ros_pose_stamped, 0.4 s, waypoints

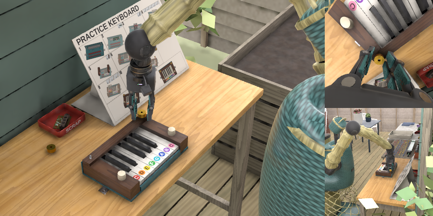R 601 53 85, 0 0 -100, 84 54 0, 34. Camera -189 1018 1049, 47 -64 -61, -80 -59 0
pose: {position: {x: 0.6005, y: 0.0529, z: 0.0845}, orientation: {x: -0.479, y: -0.878, z: -0.002, w: 0.002}}
gripper: {position: 0.0344}

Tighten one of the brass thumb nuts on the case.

pose: {position: {x: 0.6017, y: 0.0516, z: 0.0845}, orientation: {x: -0.029, y: -1.000, z: -0.004, w: 0.002}}
